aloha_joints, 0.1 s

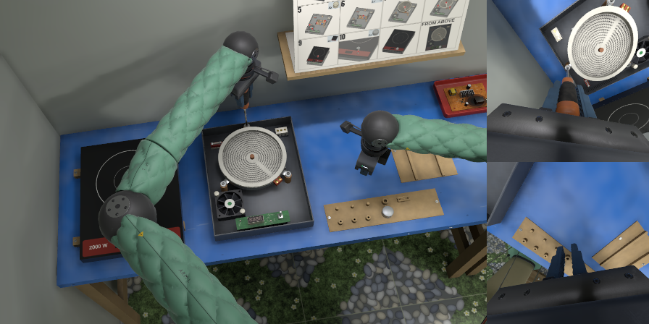R joints 54 41 -68 116 -116 99 20, 656 -122 118, 0 0 -100, 74 -67 0, 14. L joints 79 31 -82 78 80 -90 -94, 923 148 200, -1 0 -100, -64 77 1, 29. Torso joints 768. Base. Camera 105 317 1415, 46 -8 -89, -26 -96 -5
[1.372, 0.538, -1.438, 1.367, 1.395, -1.564, -1.635, 0.26, 0.941, 0.707, -1.184, 2.020, -2.021, 1.721, 0.345, 0.13, 0.768, 0.000, 0.000, 0.000]

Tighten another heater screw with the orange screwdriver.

[1.373, 0.541, -1.434, 1.374, 1.395, -1.563, -1.630, 0.00, 0.942, 0.708, -1.184, 2.021, -2.021, 1.721, 0.345, 0.13, 0.767, 0.000, 0.000, 0.000]
